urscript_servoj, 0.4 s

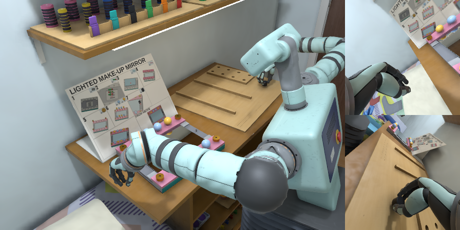R joints 107 138 -105 104 162 -75 -58, 356 -525 39, 0 0 -100, 64 77 0, 19, tips 13 23 104, 18 54 105, 3 56 105. L joints 61 138 -45 124 121 -46 39, 464 427 137, 0 0 -100, -100 -8 0, 5, tips 13 -31 104, 18 -48 105, 3 -48 105. Torso joints 94. Base. Camera 10 830 754, 47 -68 -56, -84 -54 -5
servoj([1.8594, 2.4005, -1.8377, 1.8104, 2.8316, -1.3144, -1.0043]) # right
rq_move(194) # right
set_thumb([0.013, 0.023, 0.104]) # right
set_index([0.018, 0.054, 0.105]) # right
set_middle([0.003, 0.056, 0.105]) # right
servoj([1.0630, 2.4037, -0.7810, 2.1618, 2.1052, -0.8077, 0.6872]) # left
rq_move(240) # left
set_thumb([0.013, -0.031, 0.104]) # left
set_index([0.018, -0.048, 0.105]) # left
set_middle([0.003, -0.048, 0.105]) # left
set_torso([0.094])
set_base([0.000, 0.000, 0.0000])

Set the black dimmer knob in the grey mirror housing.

servoj([1.8249, 2.3768, -1.6780, 1.9985, 2.7936, -1.2972, -0.8544]) # right
rq_move(241) # right
set_thumb([0.014, 0.034, 0.101]) # right
set_index([0.017, 0.047, 0.103]) # right
set_middle([0.003, 0.052, 0.104]) # right
servoj([1.0621, 2.4026, -0.7802, 2.1611, 2.1047, -0.8081, 0.6878]) # left
set_index([0.018, -0.049, 0.105]) # left
set_base([0.000, 0.000, -0.0002])
